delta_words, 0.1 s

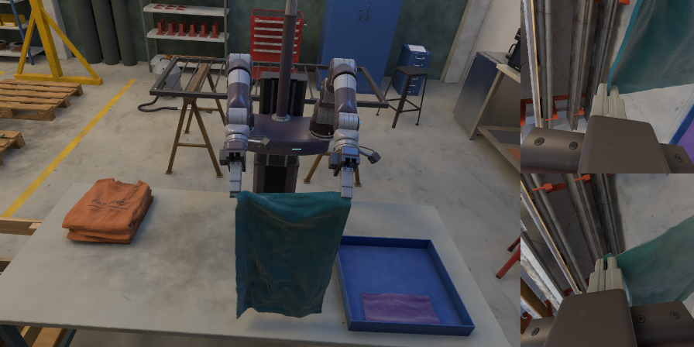R -39 579 728, 2 48 -88, 6 87 48, 4. L 255 574 716, -9 49 -87, 0 87 49, 3. Base. Camera 1952, 3 58 81, 100 -5 0

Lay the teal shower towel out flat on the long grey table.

R down 12 away 13 tipaway 1 open 2 L right 1 down 12 away 13 tipaway 1 close 3 B500500500
